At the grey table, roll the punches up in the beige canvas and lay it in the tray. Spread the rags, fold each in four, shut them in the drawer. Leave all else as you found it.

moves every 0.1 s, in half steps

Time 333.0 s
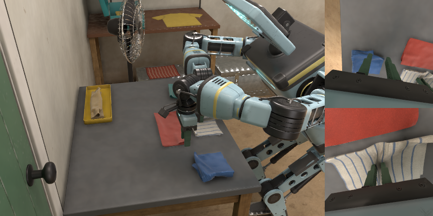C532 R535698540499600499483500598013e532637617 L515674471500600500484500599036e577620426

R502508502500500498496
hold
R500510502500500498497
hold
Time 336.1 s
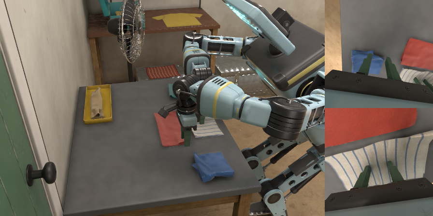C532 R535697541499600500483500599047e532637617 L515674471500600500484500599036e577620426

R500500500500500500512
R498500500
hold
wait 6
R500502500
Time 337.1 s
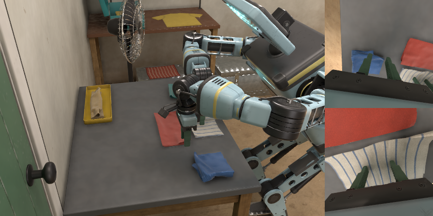C532 R535697540499600500483500599059e532637617 L515674471500600500484500599036e577620426

R500506500
R500510500
R500510500
R502512500500500498500
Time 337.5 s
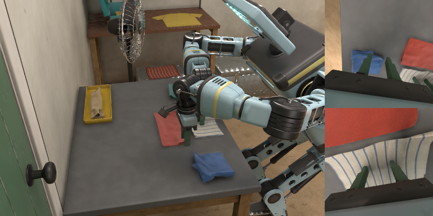C532 R535698540499600500483500599059e532637617 L515674472500600500484500599036e577620426

R502510500
R500510500502500498496
hold
R502508502500500500496
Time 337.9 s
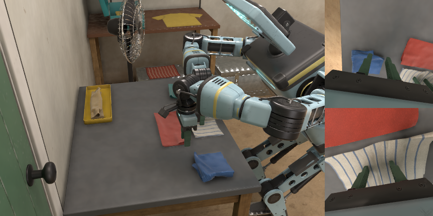C532 R535698540500600500483500599055e532637617 L515674471500600500484500599036e577620426

R502508502
hold
R500510502
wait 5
R502508502
hold
R500510502
hold
hold
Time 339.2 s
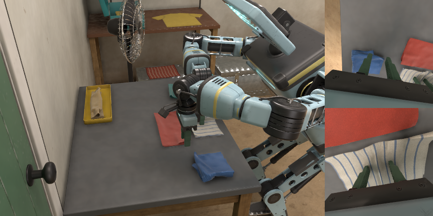C532 R535698540499600500483500599052e532637618 L515674471500600500484500599036e577620426

hold
hold
R502508502
hold
R500510502
hold
hold
hold
hold
hold
R502508502
hold
R500510502
hold
hold
hold
hold
hold
R502508502
hold
R500510502
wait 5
R502508502
hold
R500510502
hold
hold
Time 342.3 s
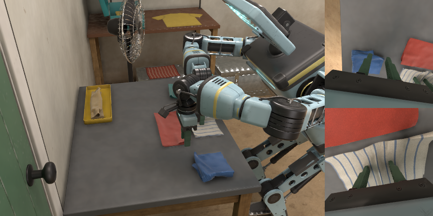C532 R535698540500600499483500599052e532637618 L515674471500600500484500599036e577620426

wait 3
R502508502502500498496
hold
R500510502500500500496
hold
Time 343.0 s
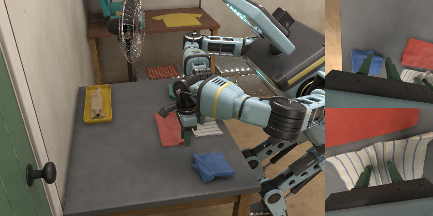C532 R535698540500600500483500598045e532637618 L515674471500600500484500599036e577620426

R500510502502500500497
hold
R500510502500500498496
hold
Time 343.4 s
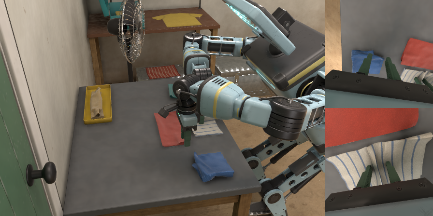C532 R535698540500600500483500598038e532638618 L515674471500600500484500599036e577620426

R502508502502502498497
hold
R500510500500500500500
hold
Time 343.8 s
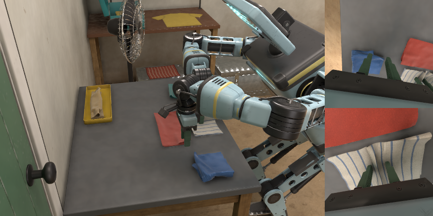C532 R535698540500600500483500599036e532638617 L515674471500600500484500599036e577620426

R502510502500500500496
hold
R500510500502500498496
hold
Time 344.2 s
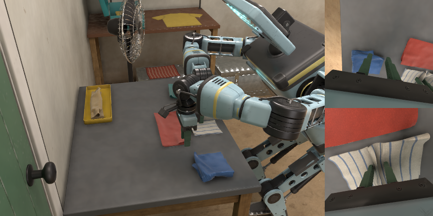C532 R535698540499600500483500599028e532637617 L515674471500600500484500599036e577620426

R500508502
hold
R502510502500500500496
hold
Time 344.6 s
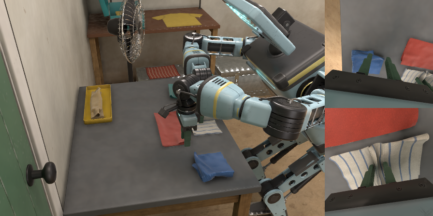C532 R535698540499600500483500599025e532638618 L515674471500600500484500599036e577620426

R500510502502500498496
hold
hold
R502508502500500500500
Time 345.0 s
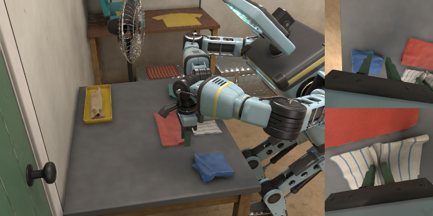C532 R535698540500600500483500599021e532638617 L515674471500600500484500599036e577620426

R502510502500500500496
hold
R500508502502500498496
hold
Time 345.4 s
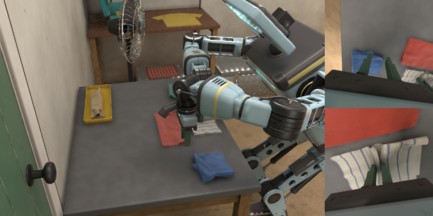C532 R535698540500600500483500598014e532638617 L515674471500600500484500599036e577620426

R500510502500500500497
hold
R500510502502502498497
hold
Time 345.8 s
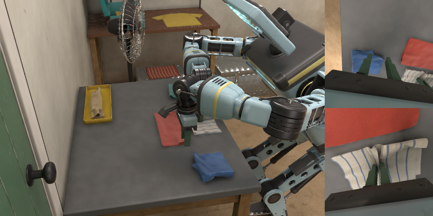C532 R535698540500600500483500599009e532638617 L515674471500600500484500599036e577620426

R501510504500500500497
hold
R499508504502500498497
R500510502502500498500
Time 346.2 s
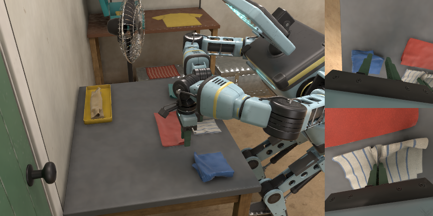C532 R535698540500600500483500599003e532638617 L515674471500600500484500599036e577620426

hold
R500510502500500500505
R500508502
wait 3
R500504502
R500506502
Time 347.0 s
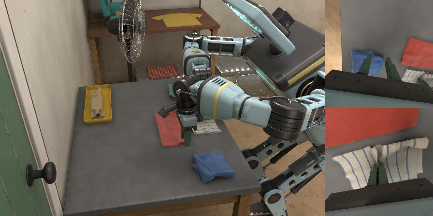C532 R535698540500600500483500599003e532638617 L515674471500600500484500599036e577620426

R500506502502502498500
R500502502
R500492502
R500478502
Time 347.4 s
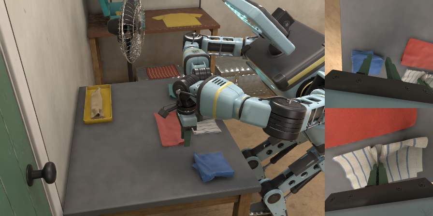C532 R535697540500600501484499599003e532637617 L515674471500600500484500599036e577620426

R500462500
R500452498
R498448500
R498450500
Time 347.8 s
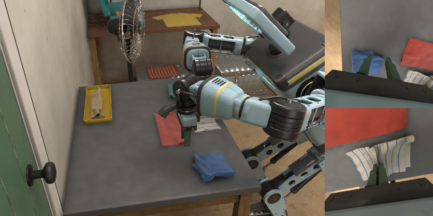C532 R535686540500600501484499599003e532632617 L515674471500600500484500599036e577620426

R498454500
R500458500
R500460500
R498460500
